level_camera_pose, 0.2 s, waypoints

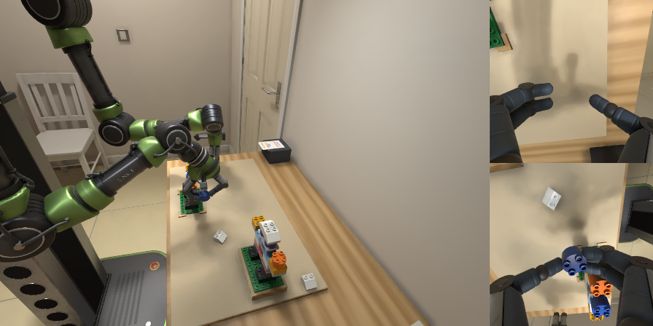R -101 480 529, -1 100 6, -97 0 -23, 22, tips 0 -17 126, 12 22 131, -12 21 131. L -102 527 819, 0 100 0, -3 0 100, 48, tips 0 33 129, 12 -32 130, -12 -32 131. Base. Camera 601, 3 55 84, 100 -5 0
R475620382499600506403500477022t500500500i500500500m500500500 L474632455500600500497500600048t500500500i500500500m500500500 B500500500

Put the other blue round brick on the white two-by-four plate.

R470608392497600505401497487007t500517491i500482491m500483491 Lt500499499
